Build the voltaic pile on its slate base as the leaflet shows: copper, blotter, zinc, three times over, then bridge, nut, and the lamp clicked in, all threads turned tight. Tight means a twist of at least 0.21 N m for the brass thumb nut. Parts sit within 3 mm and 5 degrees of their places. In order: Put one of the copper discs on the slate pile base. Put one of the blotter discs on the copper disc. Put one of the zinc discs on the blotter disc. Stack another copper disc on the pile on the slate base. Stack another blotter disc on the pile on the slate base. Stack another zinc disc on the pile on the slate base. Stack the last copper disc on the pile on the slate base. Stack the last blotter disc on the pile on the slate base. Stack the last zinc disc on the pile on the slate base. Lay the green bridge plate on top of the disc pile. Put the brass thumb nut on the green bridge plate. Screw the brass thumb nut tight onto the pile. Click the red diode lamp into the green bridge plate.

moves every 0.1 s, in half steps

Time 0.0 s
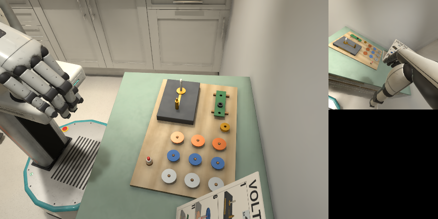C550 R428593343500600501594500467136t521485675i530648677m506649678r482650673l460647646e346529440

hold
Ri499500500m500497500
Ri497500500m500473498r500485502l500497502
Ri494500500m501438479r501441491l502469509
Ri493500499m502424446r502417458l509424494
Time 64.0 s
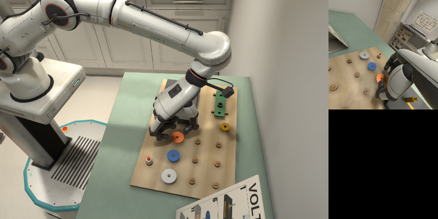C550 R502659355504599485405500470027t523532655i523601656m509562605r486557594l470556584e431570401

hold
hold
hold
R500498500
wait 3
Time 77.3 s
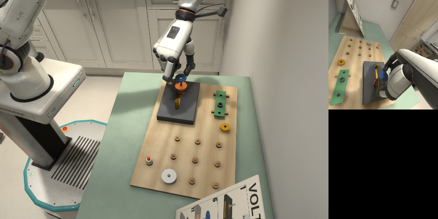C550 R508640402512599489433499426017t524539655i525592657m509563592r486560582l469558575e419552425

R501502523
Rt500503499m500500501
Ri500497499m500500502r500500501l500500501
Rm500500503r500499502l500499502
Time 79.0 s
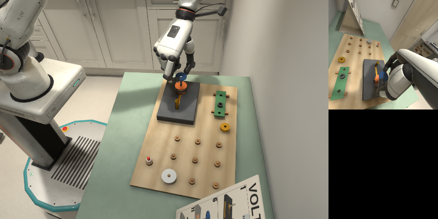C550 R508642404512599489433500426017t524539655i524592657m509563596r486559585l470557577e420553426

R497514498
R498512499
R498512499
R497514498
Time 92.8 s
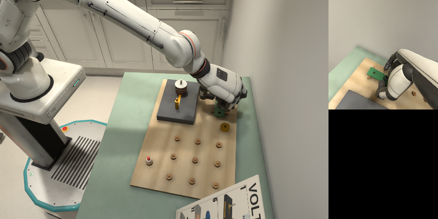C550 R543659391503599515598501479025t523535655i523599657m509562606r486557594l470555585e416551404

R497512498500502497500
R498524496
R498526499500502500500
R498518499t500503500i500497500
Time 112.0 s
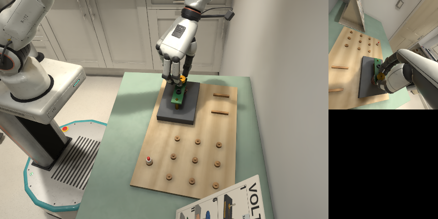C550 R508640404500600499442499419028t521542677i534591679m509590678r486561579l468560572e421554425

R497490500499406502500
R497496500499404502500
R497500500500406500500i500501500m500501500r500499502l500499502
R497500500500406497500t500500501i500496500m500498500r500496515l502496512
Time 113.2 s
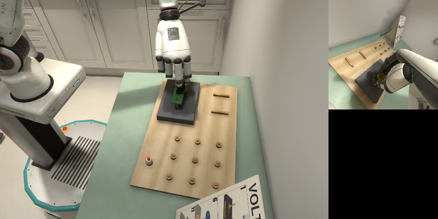C550 R508641404501600500510500400023t521544676i535588679m509589678r486557591l470556582e405541425

R497500500502594501500i498493498
R497500500502590501500t500504499i499497499m500498499r500500499l500500499
R497500500503588502500t499500500i500501500m500501500r500500502l500499502
R496498502503558502500t500499500m500502500
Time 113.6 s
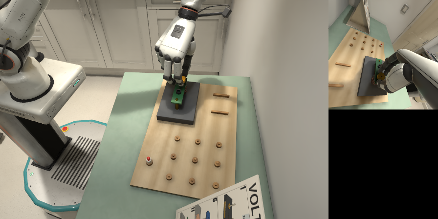C550 R508640405501600499437500422024t521543677i535588679m508588678r486557589l470556580e423556425

R497494500502488501500t500498500i500501500m500502500
R496488499499430502500t500498500i500502500m500502500
R496488499499408502500t500497500m500503500
R498494499500404500500t500499500i500502499m500502500
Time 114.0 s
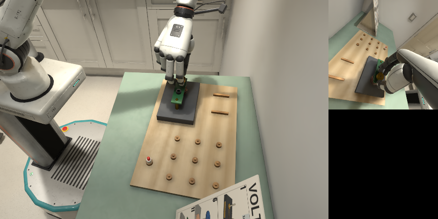C550 R508639405499600499467499406030t521540677i535591679m508591678r486557590l470556581e415548426

R498498499500406500500
R497500500498406499500i500502500r500500501l500500501
R496502502500404497500t500506500i499494500m501495500r500500504l500500503
R494502501501406498500
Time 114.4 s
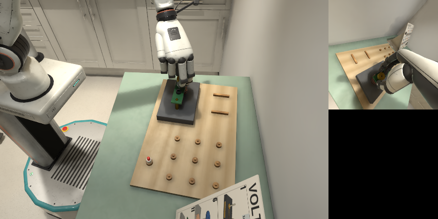C550 R508640405499600499528500404031t521540677i535593678m508592678r486557591l470556582e397536423

R496500499500430497500t500505500i499493499m500499500
R497498500501500496500t500502499i499497499m500499499
R497498500502564497500t500505498i499496498m500498499r500500498l501500499
R499498502501590498500t501509497i498494498m500495498r500500496l501501496
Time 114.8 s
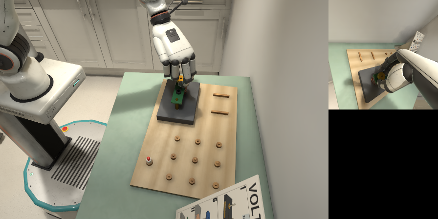C550 R508641405500600500549500413024t521544677i535589679m509590678r486557594l470556584e394535423

R499498502500594500500t501510497i498493498r500500496
R497498500500594500500t501509498r500500496l501501496
R497498500500592500500r500500496l501501497
R496498499502594501500t501505499i499496499m500497499r500500498l500500499
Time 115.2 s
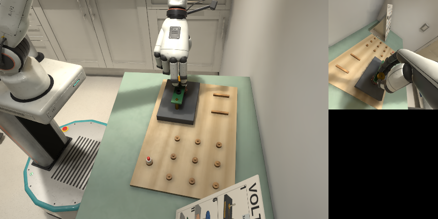C550 R508641405501600499473500404023t521545676i534589678m509589677r486557588l470557579e412546426

R496500499502590501500t500501500i500499500m500499500r500500502l500500501
R496500499502578501500t499500500i500501500m500501500l500499502
R496496499503516502500t499499499i500502500m500503500
R497490498502446504500t500499499i500502500m500503500l500500501
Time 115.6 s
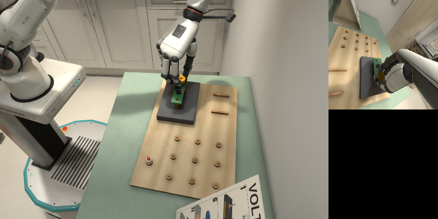C550 R508641405500600500433500426026t521543677i534591679m509590678r486557590l470556580e424557424

R496488499499412502500
R496492499498404499500
R497498500500404500500
R497498500500404500500i500501499r500500501
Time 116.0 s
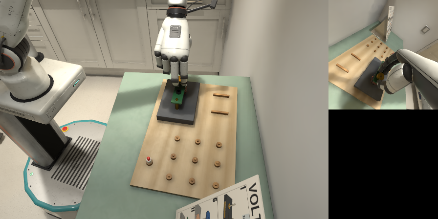C550 R508640405499600500494500400029t521542676i534592679m509592678r486557590l470556581e407542425

R497502500498404499500t500501501i499494499m500497500r500500504l501499504
R494502501500406497500t500503501m500495500
R493502500500412497500
R494500501501470496500t500501500i500499500m499500500
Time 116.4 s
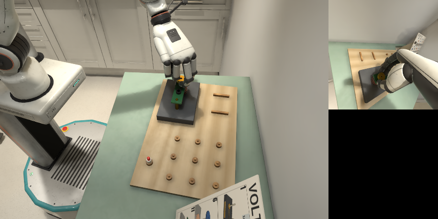C550 R508640404499600499559500419025t521543677i534589678m509589678r486557594l470555585e391533421

R494500501502542497500t500504498i500498499m500499499r500500499l500500499
R498500503501582498500t501508498i499495499m500497499r500500496l500500497
R499500502500594500500t501509497i499494498m500495498l501500496
R497498500500594500500t501509498r500500496l501501496
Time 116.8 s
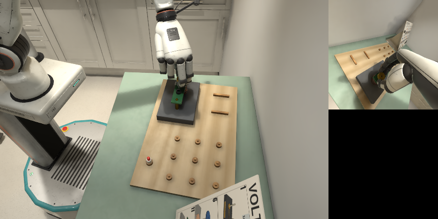C550 R508640405501600500515500401023t521545676i534589678m509590678r486557591l470555582e401538424

R497500500500594500500i499494498r500500496l501501496
R496500499502594501500t501507499i499496499m500497499
R496500499502590501500t500502500i499498500m500499500r500500501l500499501
R496500499503588502500t499500500i500501500m500501500r500500503
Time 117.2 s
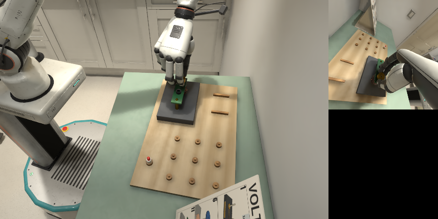C550 R508640405501600499447500415024t522544677i534589678m509589678r486557587l470556579e420552425

R496498499502544504500t500499499i500501500m500502500
R497494498500474503500t500499499i500501499m500503500l500500501
R496488499500422500500t501499500i500501500
R494490501500406500500t500499500
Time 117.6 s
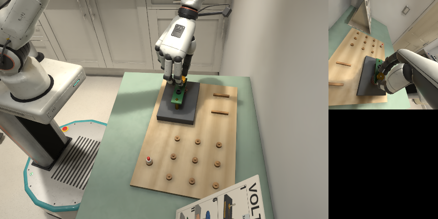C550 R508640405500600500453500412028t521542676i534591678m509592678r486557590l470555581e418551425

R497494500500404500500i500501500
R498498499500404500500
R497500500498406499500i499498500m500499500r499500504l500500504
R494504501498404499500t500504500i499495500m500495500
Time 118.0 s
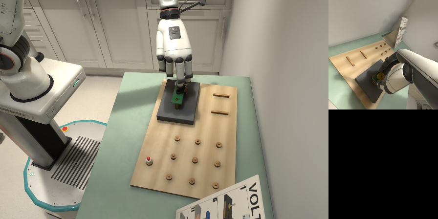C550 R508640405499600500513500401030t521541676i534592678m509592678r486557590l470555581e400538424

R496502499500406497500
R496500499501442496500i500499500m500501500
R494498501501516496500t500501500i500498499m500499499
R497498500501572498500t500504499i500496499m500497499r500500498l501500498
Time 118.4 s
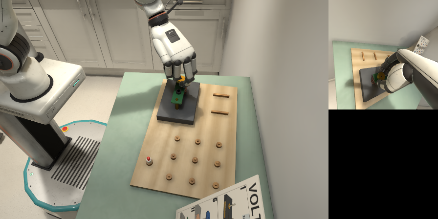C550 R507640405500600500553500415026t521544677i534591679m509591678r486557594l469555585e391533422

R499500502501592498500t501507498i499493498m500494498r500500496l501501496
R497500500500594500500t501508497r500500496
R497500500500594500500t501508498r500500496l501501496
R497500500502594501500r500500496l501501497
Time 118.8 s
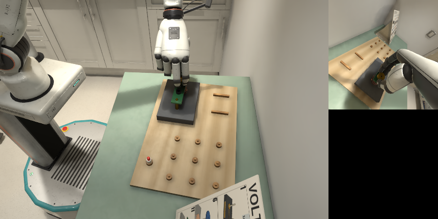C550 R508640405501600500486500401023t521544676i534589678m509589678r486557589l470557580e409543425

R497500500502592501500t500504499i499497499m500498499r500500499l500500499
R496500499502588501500t499500500i500500501m500501500r500500502l500499502
R496500499503578502500t500499500i500501500
R497502500503548502500t500499500i500502500m500502500
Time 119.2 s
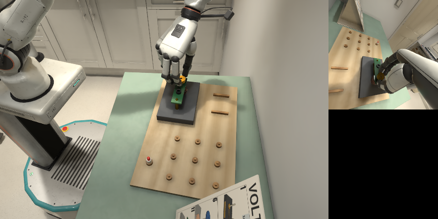C550 R508640405501600499429500429026t521543676i534591679m509590678r486557590l470556581e425558424

Rt501499500m500502500
hold
R497498498t500499500
hold
hold
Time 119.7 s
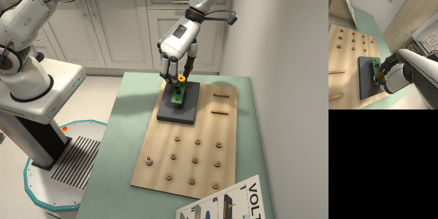C550 R508641405500600500425500434029t521541676i534592679m509592678r486557590l470556581e427561423

R497498498
R496498495
hold
hold
R498496499500494500500
